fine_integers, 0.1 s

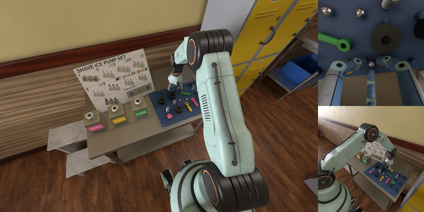R 555 -131 21, 0 0 -100, 62 79 0, 26, tips 0 -21 147, 18 11 146, -18 11 147. Base. Head -21 57. Camera 38 185 703, 51 -20 -84, -36 -93 0
55486,-13102,2101,10242,29693,41,2562,0,-2068,14684,1802,1058,14646,-1799,1056,14652,0,0,0,-3706,9907

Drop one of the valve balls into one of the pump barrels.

55489,-13102,1701,10234,29672,44,1561,0,-1467,14684,1402,858,14645,-1399,756,14652,-9,-6,0,-3705,9905
